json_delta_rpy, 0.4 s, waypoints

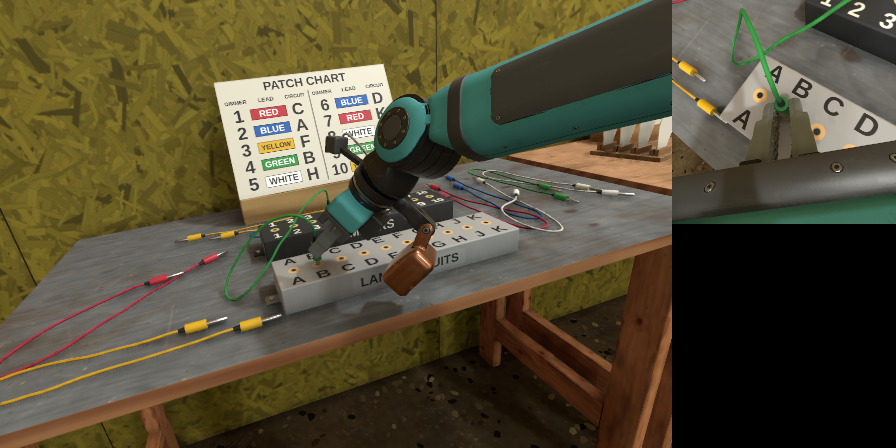R 464 126 78, 61 35 -71, 50 -86 0, 12. Camera 4 355 312, 81 -46 -36, -53 -84 -11

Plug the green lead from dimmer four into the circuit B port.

{"arm": {"position": {"x": 0.4, "y": 0.2, "z": -14.0}, "rotation": {"roll": -0.3, "pitch": 0.5, "yaw": 0.0}, "grip": 0.00}}
